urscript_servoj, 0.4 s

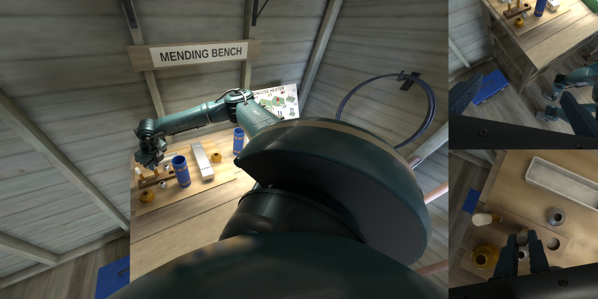R joints 80 49 -96 89 -108 62 40, 561 -271 108, 31 3 -95, 9 -100 0, 15. L joints 40 78 -19 119 -60 79 -39, 377 246 345, 16 -67 -73, -98 -20 -2, 110. Torso joints 482. Base. Head -57 41. Camera 75 -71 578, 41 -63 -66, -84 -54 0
servoj([1.4017, 0.8632, -1.6793, 1.5566, -1.8897, 1.0822, 0.6962]) # right
rq_move(221) # right
servoj([0.7041, 1.3552, -0.3284, 2.0843, -1.0533, 1.3874, -0.6865]) # left
rq_move(0) # left
set_torso([0.482])
set_base([0.000, 0.000, 0.0000])
set_head([-0.9975, 0.7197])

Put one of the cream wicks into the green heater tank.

servoj([1.4900, 0.9336, -1.6308, 1.6397, -1.8371, 1.2023, 0.7117]) # right
rq_move(235) # right
servoj([0.7050, 1.3547, -0.3286, 2.0851, -1.0539, 1.3877, -0.6852]) # left
